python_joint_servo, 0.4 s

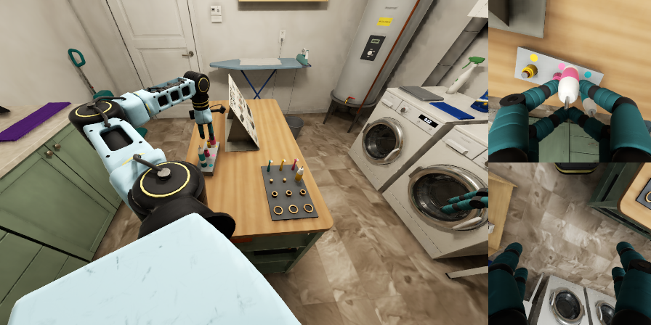R joints 108 12 -96 57 -74 97 135, 565 -71 287, 0 0 -100, 0 100 0, 112, tips 19 -66 131, 19 66 131, -19 66 131, -19 -66 131. L joints 85 113 -85 89 92 -90 49, 257 651 169, 0 -1 -100, -28 -96 0, 18, tips 19 16 130, 19 -18 131, -19 -6 126, -19 4 126. Torso joints 753. Base. Head 59 45. Camera 95 72 595, 36 60 -71, 86 -52 0
right.servo_j([1.879, 0.212, -1.680, 0.998, -1.294, 1.698, 2.359])
right.gripper.move(0.112)
right.move_thumb(0.019, -0.066, 0.131)
right.move_index(0.019, 0.066, 0.131)
right.move_middle(-0.019, 0.066, 0.131)
right.move_ring(-0.019, -0.066, 0.131)
left.servo_j([1.481, 1.974, -1.492, 1.548, 1.612, -1.565, 0.860])
left.gripper.move(0.018)
left.move_thumb(0.019, 0.016, 0.130)
left.move_index(0.019, -0.018, 0.131)
left.move_middle(-0.019, -0.006, 0.126)
left.move_ring(-0.019, 0.004, 0.126)
torso.move(0.753)
base.move(0.000, 0.000, 0.000)
head.move(1.027, 0.793)

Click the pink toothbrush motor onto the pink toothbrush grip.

right.servo_j([1.879, 0.212, -1.680, 0.996, -1.294, 1.698, 2.357])
left.servo_j([1.461, 1.980, -1.551, 1.409, 1.621, -1.495, 0.681])
left.gripper.move(0.004)
left.move_thumb(0.019, -0.004, 0.120)
left.move_index(0.019, 0.015, 0.112)
left.move_middle(-0.019, 0.013, 0.114)
left.move_ring(-0.019, -0.015, 0.114)
